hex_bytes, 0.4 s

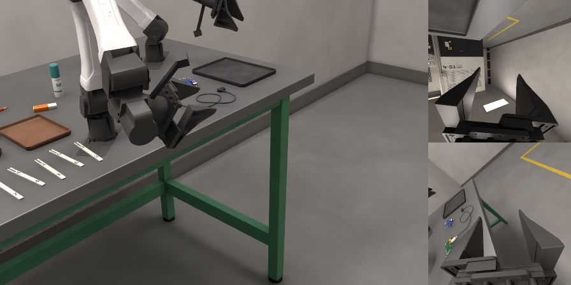R -38 397 975, 73 42 54, 46 29 -84, 75. L 64 399 1636, 90 39 -20, 29 -20 93, 75. Camera 1375, -2 46 89, 100 4 0

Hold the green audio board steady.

80080080080080080000081B72E7CA8B183C8521E3
